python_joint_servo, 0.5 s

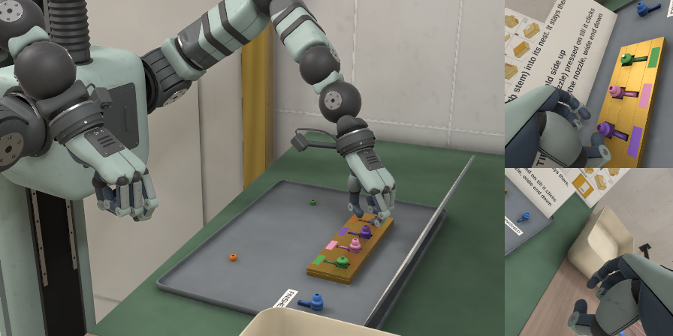R joints 162 60 50 116 74 -11 -38, 455 -308 175, 1 1 -100, 100 0 1, 10, tips 14 23 90, 14 56 92, 6 36 62, -8 34 55. L joints 132 19 37 94 25 -9 -36, 592 98 41, 0 0 -100, -90 43 0, 12, tips 14 -22 91, 14 -57 92, 5 -37 63, -8 -34 56. Torso joints 518. Base. Camera 1019 -879 549, -52 78 -36, 84 55 -1
right.servo_j([2.830, 1.041, 0.869, 2.028, 1.288, -0.190, -0.656])
right.gripper.move(0.010)
right.move_thumb(0.014, 0.023, 0.090)
right.move_index(0.014, 0.056, 0.092)
right.move_middle(0.006, 0.036, 0.062)
right.move_ring(-0.008, 0.034, 0.055)
left.servo_j([2.304, 0.325, 0.651, 1.633, 0.439, -0.148, -0.620])
left.gripper.move(0.012)
left.move_thumb(0.014, -0.022, 0.091)
left.move_index(0.014, -0.057, 0.092)
left.move_middle(0.005, -0.037, 0.063)
left.move_ring(-0.008, -0.034, 0.056)
torso.move(0.518)
base.move(0.000, 0.000, 0.000)

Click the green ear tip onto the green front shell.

right.servo_j([2.828, 1.040, 0.869, 2.026, 1.287, -0.190, -0.656])
right.move_index(0.014, 0.056, 0.091)
right.move_middle(0.006, 0.036, 0.061)
left.servo_j([2.491, 0.475, 0.608, 2.079, 0.609, 0.114, -0.321])
left.gripper.move(0.010)
left.move_thumb(0.015, -0.023, 0.090)
left.move_index(0.015, -0.055, 0.092)
left.move_middle(0.005, -0.037, 0.062)
left.move_ring(-0.008, -0.034, 0.055)
